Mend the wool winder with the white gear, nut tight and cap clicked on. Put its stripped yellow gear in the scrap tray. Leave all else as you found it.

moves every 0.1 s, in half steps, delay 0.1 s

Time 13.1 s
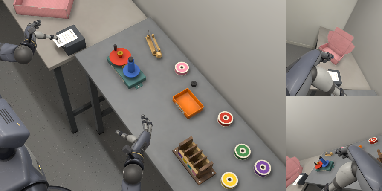C558 R483871448452530582585492553096t515488623i521606624m504606625r487607622l472604602e470912337 L391853556561550562570503428096t515512623i521394624m504394625r487393622l472396602e306854528

hold
R500496500 L500496500
R500488500e500488500 L500488500e500488500
R500478500e498478500 L500478500e498474498
R498468500e498468498 L500466498e498464498
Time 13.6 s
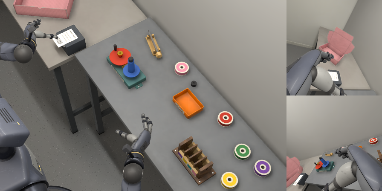C558 R483869448452530582585492553096t515488623i521606624m504606625r487607622l472604602e470911337 L391852556561550561570503428096t515512623i521394624m504394625r487393622l472396602e307853528

R498460498e502460500 L500458498e502464502
R500450500e506456502 L500450500e508470506
R502454500e504458504 L500456500e506468504
R500460500e500462500 L500462500e500464502
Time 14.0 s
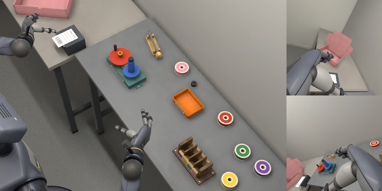C558 R483859448452530582585492553096t515488623i521606624m504606625r487607622l472604602e471903337 L391842556561550562570503428096t515512623i521394624m504394625r487393622l472396602e307846529

R500462500e498462500 L500462500e500462500
R500460500e500460500 L500458500e500460500
R500460500e500460500 L500458500e502460500
R500462500e498460498 L500462500e500460500
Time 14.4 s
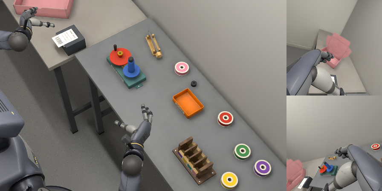C558 R483850448452530582585492553096t515488623i521606624m504606625r487607622l472604602e471894337 L391833556561550562570503428096t515512623i521394624m504394625r487393622l472396602e307837529

R500456500e500458500 L500458500e500458500
R498458500e500458500 L500458498e500458500
R500460498e500460498 L500460500e500458500
R500460498e500460500 L500460500e500462500
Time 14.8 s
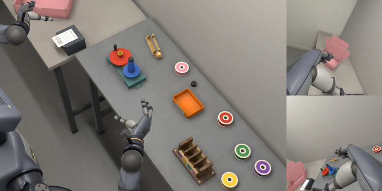C558 R483841448452530582585492553096t515488623i521606624m504606625r487607622l472604602e471885337 L391824556561550561570503428096t515512623i521394624m504394625r487393622l472396602e307828529

R500460500e500460500 L500460500e500462500
R500462500e498462500 L500462500e500460500
R500462500e498460500 L500462500e500458500
R500456500e500458500 L500456498e500458500
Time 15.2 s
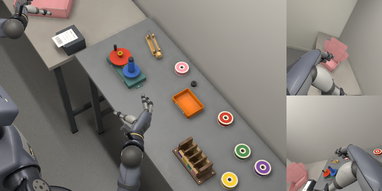C558 R483832448452530582585492553096t515488623i521606624m504606625r487607622l472604602e471876337 L391815556561550562570503428096t515512623i521394624m504394625r487393622l472396602e307819529

R500456500e502456500 L500456498e500458500
R500460500e500460500 L500462500e500458500
R500468500e496464498 L500468500e494454496
R500478500e494472496 L500478500e492458494
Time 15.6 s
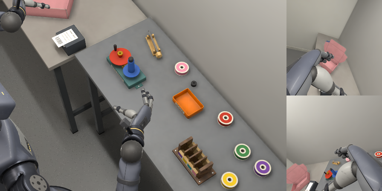C558 R483823448452530582585492553096t515488623i521606624m504606625r487607622l472604602e471867337 L391806556561550562570503428096t515512623i521394624m504394625r487393622l472396602e307810529

L500488500e496476496
Le500496500
hold
R500498500
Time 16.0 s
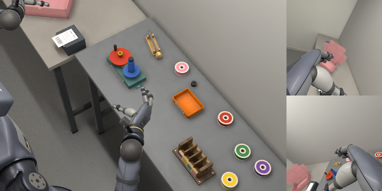C558 R483822448452530582585492553096t515488623i521606624m504606625r487607622l472604602e470863337 L391804556561550562570503428096t515512623i521394624m504394625r487393622l472396602e306805528

hold
hold
L500500498
L506506498496502500500
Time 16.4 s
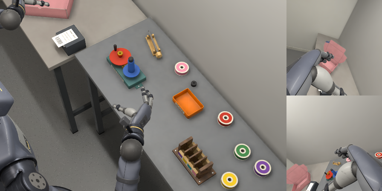C558 R483821448452530582585492553096t515488623i521606624m504606625r487607622l472604602e470863337 L391804556561550562570503428096t515512623i521394624m504394625r487393622l472396602e307805528

L512514496492506498500
L520524492488510498500e502502500
L526532486482512498500e506510506
L534540483476514496500e510516510
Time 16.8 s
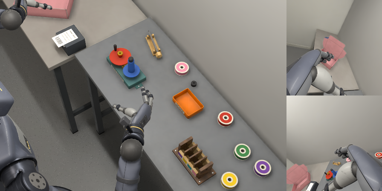C558 R483821448452530582585492553096t515488623i521606624m504606625r487607622l472604602e470863337 L394808555565553554566497425096t515512623i521394624m504394625r487393622l472396602e307805529

L542548477472518494500e510516508
L547554469466520491500e510518508
L551558457460522489500e514522510
L555560445456524489500
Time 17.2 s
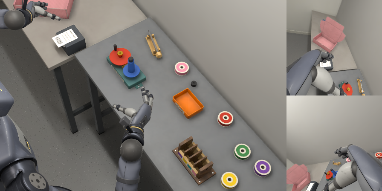C558 R483821448452530582585492553096t515488623i521606624m504606625r487607622l472604602e470863337 L404820548574560531554475420096t515512623i521394624m504394625r487393622l472396602e309809531

L555560435450524487500
L555558423442522485500e516526508
L555550411436522483500e522532510
L554540401430522481500e522538506
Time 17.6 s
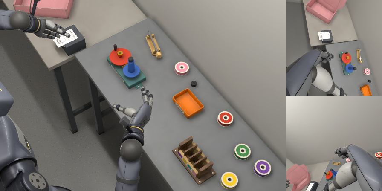C558 R483821448452530582585492553096t515488623i521606624m504606625r487607622l472604602e470863337 L417833530583556494536439430096t515512623i521394624m504394625r487393622l472396602e313815533

L552528393424518481500e520542508
L548512389418516483500e524540506
L542492389412512483500
L540474397406506482500e522546500
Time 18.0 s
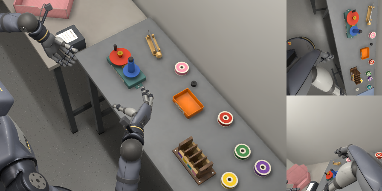C558 R483821448452530582585492553096t515488623i521606624m504606625r487607622l472604602e470863337 L428837505586529457519405474096t515512623i521394624m504394625r487393622l472396602e319825535

L541452413398502482500e522552500
L549428441392496484500e526552500
L554414473386488486500e530554496
L558408507382482490500e532554493
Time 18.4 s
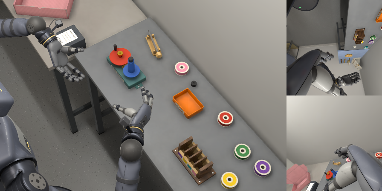C558 R483821448452530582585492553096t515488623i521606624m504606625r487607622l472604602e470863337 L438822489587480455506413550096t515512623i521394624m504394625r487393622l472396602e324836535

L559420539378478496500e532556491
L563438567376476504500e534556489
L565468589376476512500e536558485
L566502603376476518500e536556481
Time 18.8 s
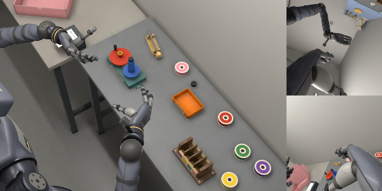C558 R483821448452530582585492553096t515488623i521606624m504606625r487607622l472604602e470863337 L452806501592460503492488599096t515512623i521394624m504394625r487393622l472396602e331847534

L568542607376476526500e536556479
L566578601379478534500
L563610583383482538500
L557638557385484544500e536552471
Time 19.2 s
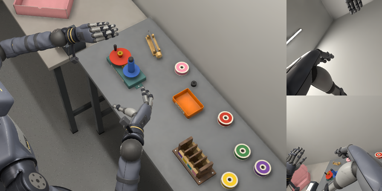C558 R483821448452530582585492553096t515488623i521606624m504606625r487607622l472604602e470863337 L467819524592503539469567568096t515512623i521394624m504394625r487393622l472396602e339858530

L550658529389486550500e537548469
L540664499401490552500e536542471
L528642484419490553500e538532475
L518606480443492551500e544520483
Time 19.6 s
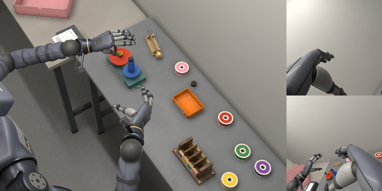C558 R483821448452530582585492553096t515488623i521606624m504606625r487607622l472604602e470863337 L476855528576562520437577501096t515512623i521394624m504394625r487393622l472396602e347868523

L512568482463498545500e548510491
L508546482477502542500e548502495
L504532480485506540500e548496497
L498522476487510538500e546492499
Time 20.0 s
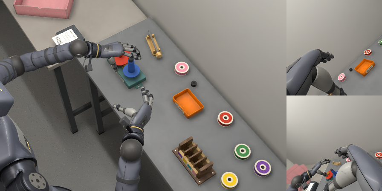C558 R483821448452530582585492553096t515488623i521606624m504606625r487607622l472604602e470863337 L478871523550587501415549483096t515512623i521394624m504394625r487393622l472396602e357871521

L494516472489512536500e544492499
L491510468491514532500e542492497
L489506466492516528500e536492497
L487502468492518526500e534490499
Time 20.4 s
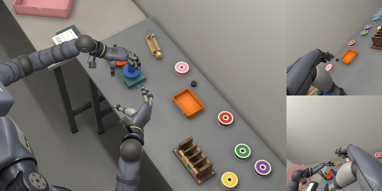C558 R483821448452530582585492553096t515488623i521606624m504606625r487607622l472604602e470863337 L476875515526596490404525490096t515512623i521394624m504394625r487393622l472396602e367870520

L486498470494518524500e532490499
L486496474494516520500e528490496
L486496478496514516500e522492498
L488496480496514514500e518492498
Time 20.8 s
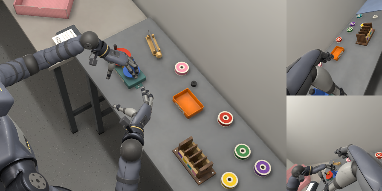C558 R483821448452530582585492553096t515488623i521606624m504606625r487607622l472604602e470863337 L472874509508598483400508502096t515512623i521394624m504394625r487393622l472396602e374868519

L490496484496512512500e516494498
L492494488498508508500e512496498
L494496492
L498498496500502502500
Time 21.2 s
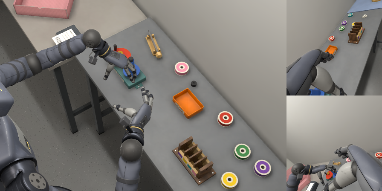C558 R483821448452530582585492553096t515488623i521606624m504606625r487607622l472604602e470863337 L469874505499598480400500509096t515512623i521394624m504394625r487393622l472396602e378866519

hold
L500500500
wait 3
R498496502502500504500
R494492502504498508500
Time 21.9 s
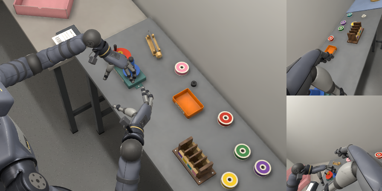C558 R483821448451530582585492553096t515488623i521606624m504606625r487607622l472604602e470863337 L469873505498598480400500510096t515512623i521394624m504394625r487393622l472396602e378866519

R490488504508498514500e500498498
R488484506512496522500e500496496
R484476506514494528500e500498500
R482470506515494536500e500500502
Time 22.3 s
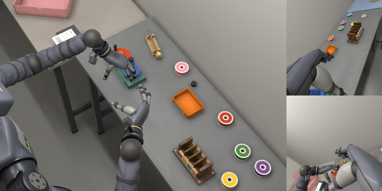C558 R480817449445515582583502555096t515488623i521606624m504606625r487607622l472604602e470863337 L469873505498598480400500510096t515512623i521394624m504394625r487393622l472396602e378866519

R482466506519492542500e500500500
R482462506521490550500e502498500
R484458504521488556500e502500500
R488454500523486564500e500500500
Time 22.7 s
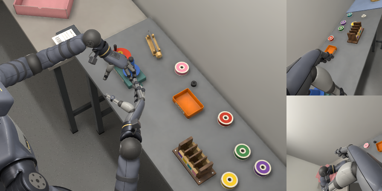C558 R476809450440485579576520561096t515488623i521606624m504606625r487607622l472604602e470863337 L469874505498598480400500510096t515512623i521394624m504394625r487393622l472396602e378866519

R492454496525484570500e498502500
R498454494525482576500e500500500
R506454492523478582500e500500500
R516456490523476588500e500498502
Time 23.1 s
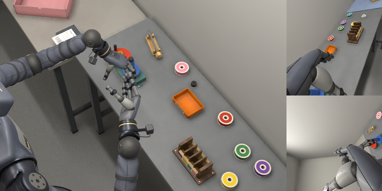C558 R476796449452441565549543576096t515488623i521606624m504606625r487607622l472604602e470863337 L469874505498598480400500510096t515512623i521394624m504394625r487393622l472396602e378866519

R526462490524474594500e500500500
R532470489524470598500
R542480489524468602500
R548492491524466604500
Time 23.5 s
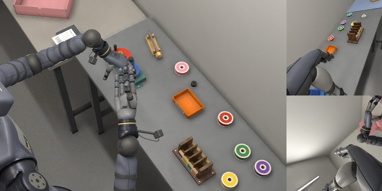C558 R484787446497411545496545589096t515488623i521606624m504606625r487607622l472604602e470863337 L469874505498598480400500510096t515512623i521394624m504394625r487393622l472396602e378866519

R554504493526464606500
R558516497528464610500
R558530501528466610500e504494498
R556542503530466611500e504494496
